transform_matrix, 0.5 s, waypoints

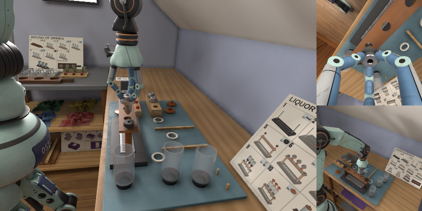R 361 -79 234, 0 1 -100, 99 17 1, 24, tips 0 -18 146, 18 11 147, -18 11 146. Base. Camera 328 -634 449, 21 89 -41, 98 -20 7
matrix: -0.166 0.986 0.004 0.361 0.986 0.166 0.007 -0.079 0.006 0.006 -1.000 0.234; gripper: 0.024; thumb: 0.000 -0.018 0.146; index: 0.018 0.011 0.147; middle: -0.018 0.011 0.146
base: 0.000 0.000 0.000

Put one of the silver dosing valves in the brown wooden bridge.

matrix: -0.166 0.986 0.001 0.360 0.986 0.166 -0.001 -0.081 -0.001 0.001 -1.000 0.221; gripper: 0.010; thumb: 0.000 -0.005 0.140; index: 0.001 0.000 0.137; middle: -0.001 0.001 0.137
